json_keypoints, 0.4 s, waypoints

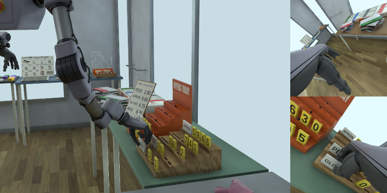R 204 -509 61, 9 -17 -98, 47 -86 19, 20, tips 15 30 124, 22 65 125, 5 65 125, -11 40 66, -27 38 59. L 593 425 346, 0 0 -100, -100 0 0, 96, tips 15 12 123, 26 -105 124, 5 -106 125, -16 -106 122, -40 -102 103. Base. Camera -1168 -868 547, 95 24 -19, 24 -97 -2
{"right": {"points": [193.4, -488.3, 178.9, 194.3, -492.0, 57.3, 212.9, -526.5, 65.0], "thumb": [14.8, 29.6, 124.3], "index": [22.0, 64.6, 125.4], "middle": [5.0, 64.5, 125.2], "ring": [-11.3, 40.2, 66.2], "little": [-27.1, 37.8, 59.1]}, "left": {"points": [592.5, 424.6, 465.7, 534.6, 424.6, 345.7, 650.6, 424.6, 345.7], "thumb": [15.0, 12.0, 123.1], "index": [25.9, -105.4, 124.4], "middle": [5.0, -106.2, 125.3], "ring": [-16.1, -106.3, 121.7], "little": [-39.7, -102.0, 103.2]}, "base": [0.0, 0.0, 0.000]}

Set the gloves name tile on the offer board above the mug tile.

{"right": {"points": [193.6, -488.5, 179.3, 197.8, -498.4, 59.1, 209.8, -520.6, 64.1], "thumb": [14.9, 36.6, 124.3], "index": [20.7, 55.1, 125.5], "middle": [5.0, 56.3, 125.3], "ring": [-11.5, 40.1, 65.6], "little": [-27.4, 37.8, 59.1]}, "left": {"points": [592.6, 424.6, 465.9, 534.7, 424.6, 345.9, 650.7, 424.6, 346.0]}, "base": [0.2, 0.1, 0.000]}
